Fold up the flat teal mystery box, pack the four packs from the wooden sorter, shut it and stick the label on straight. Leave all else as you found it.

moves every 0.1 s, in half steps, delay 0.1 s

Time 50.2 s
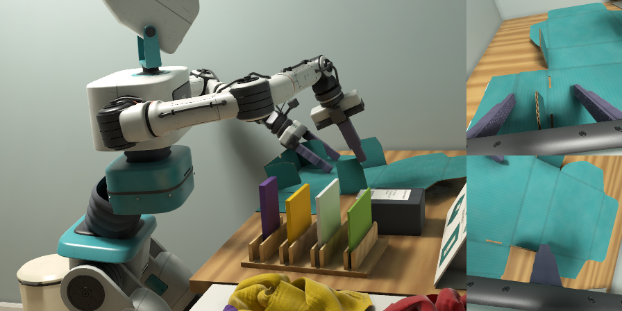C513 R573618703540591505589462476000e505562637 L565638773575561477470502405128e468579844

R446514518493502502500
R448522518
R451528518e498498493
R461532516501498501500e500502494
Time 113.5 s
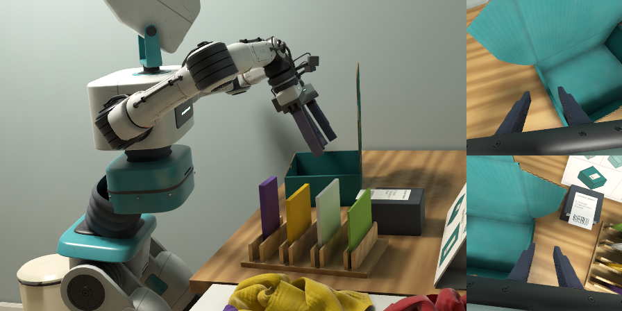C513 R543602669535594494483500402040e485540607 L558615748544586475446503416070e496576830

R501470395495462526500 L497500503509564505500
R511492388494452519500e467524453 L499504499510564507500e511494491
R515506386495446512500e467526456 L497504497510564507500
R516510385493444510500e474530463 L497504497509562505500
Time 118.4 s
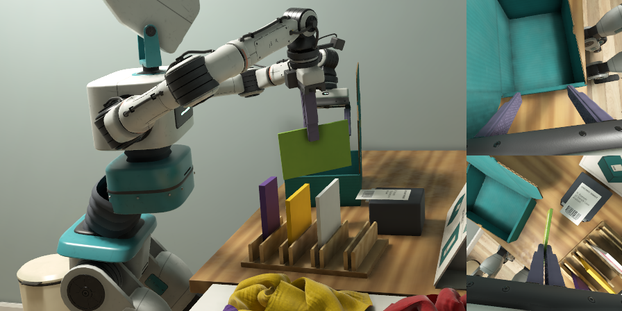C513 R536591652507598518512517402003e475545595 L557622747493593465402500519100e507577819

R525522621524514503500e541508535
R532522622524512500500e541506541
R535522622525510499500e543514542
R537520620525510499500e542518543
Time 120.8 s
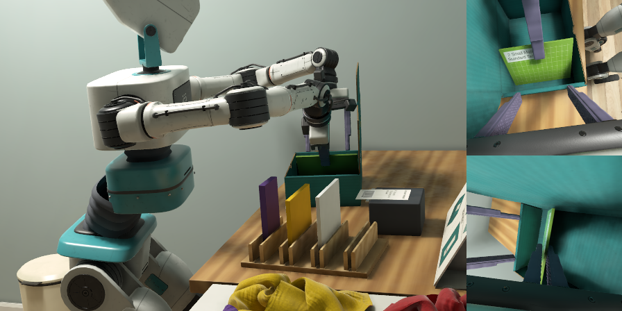C513 R553624725514579559486561422020e501565623 L557622747493593465402500519100e507577819

R501500499500500500529
R501512484
R497532462
R496544448
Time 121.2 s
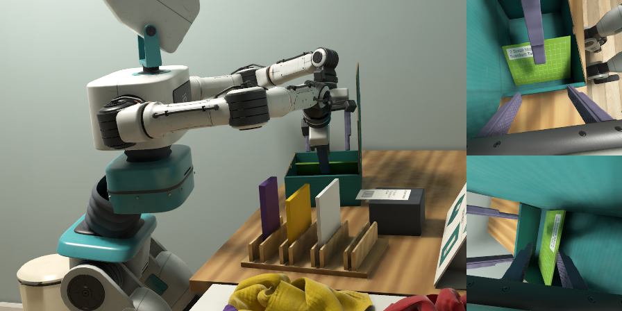C513 R553625724515579559486561422049e501565622 L557622747493593465402500519100e507577819

R496546445
R492508438
R485452427e466472445
R485418419499498501500
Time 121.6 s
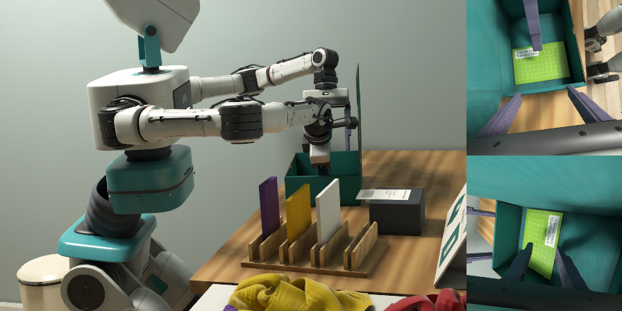C513 R551631711515579559486561422049e496570612 L557622747493593465402500519100e507577819

R482414416496494502492
R483428406491484498500
R482448392486472495500
R483464382480462492500e468478470
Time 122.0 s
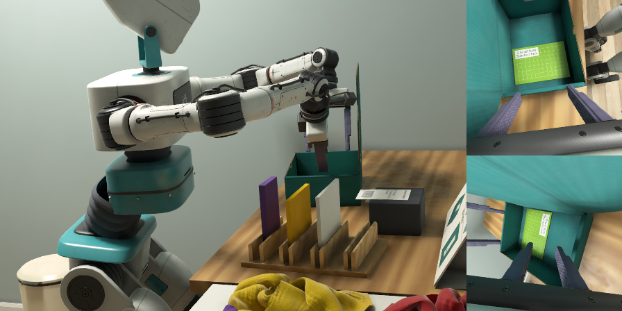C513 R547614692513581558491559420042e487563599 L557622747493593465402500519100e507578819

R483474376476456491500
R486478373474454490500
R487480372474452490500
R487480372474452490500e480482487
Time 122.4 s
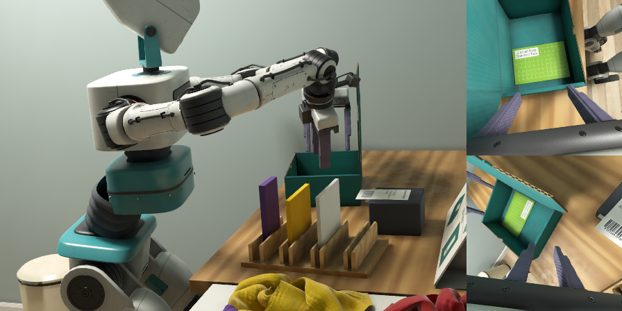C513 R543607665503589546521544413041e480560593 L557622747493593465402500519100e507577819

R487480372474452490500e481480488
R486478370474452490500e477480487
R489478370474452490500
R489478370473452488500
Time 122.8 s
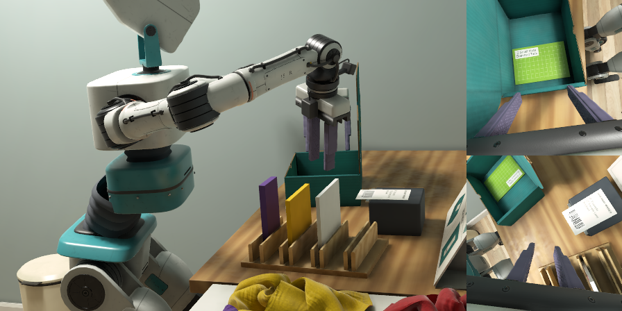C513 R540602637498596529555525421041e474556589 L557622747493593465402500519100e507577819

R491478370473454488500
R491478370473454488500e471488484
R493478371474454490500e468488484
R494482405480466492500
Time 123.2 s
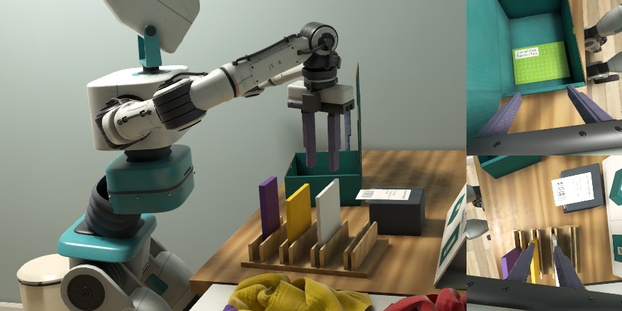C513 R537598608500600509582505442041e468554586 L557622747493593465402500519100e507577819

R497492459489484498500
R502498491
hold
R503502500500500500482
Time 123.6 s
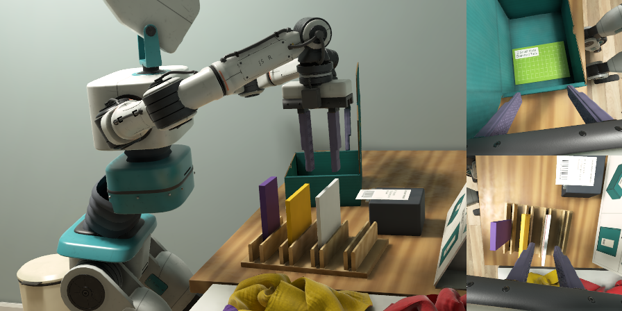C513 R536595596503600500590498456041e465554584 L557622747493593465402500519100e507577819

R506522503499498501500
R512556508499496504500
R513572506499496504500
R507568501500498503500
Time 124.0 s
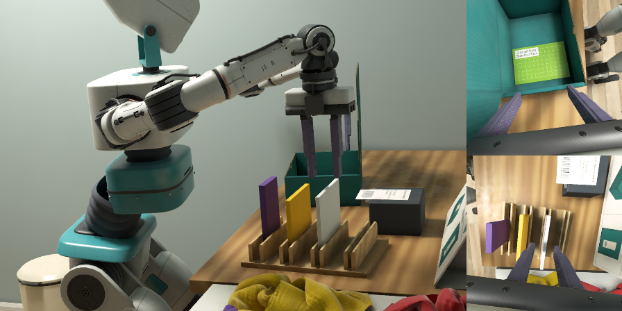C513 R537601596501600500590499457031e466556584 L557622747493593465402500519100e507577819

R501548501
R501526501500500500476
R501510501
hold
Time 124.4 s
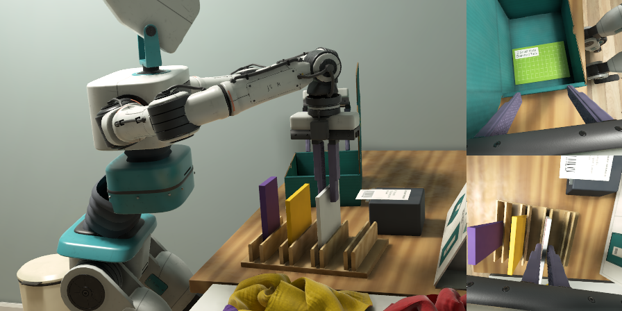C513 R538611597500600500591500458007e466560583 L557622747493593465402500519100e507577819

R501504499
hold
R501476499
R503434500e506468511
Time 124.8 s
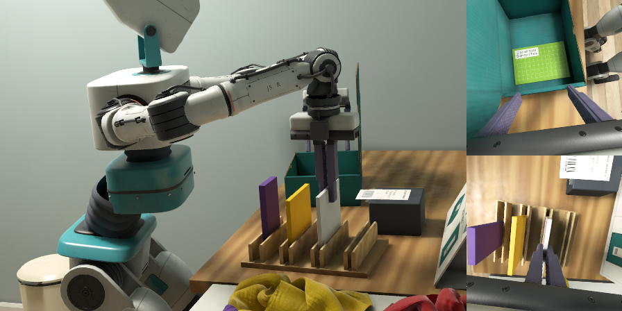C513 R538611597500600500591500458007e466560583 L557622747493593465402500519100e507577819

R511410524503504500500e519456523
R527416557506508500500e537460537
R542434584508512500500e549464547
R550448603511514499500
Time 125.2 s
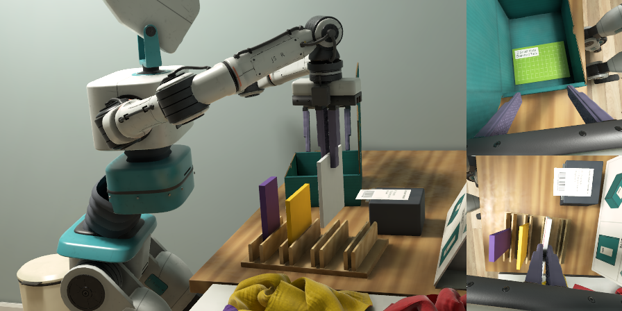C513 R542593605501600503589501454007e471552588 L557622747493593465402500519100e507577819

R538460616511524499500
R518468622513538501500
R495476621516550504500e514484521
R475484616516558506500e499486507
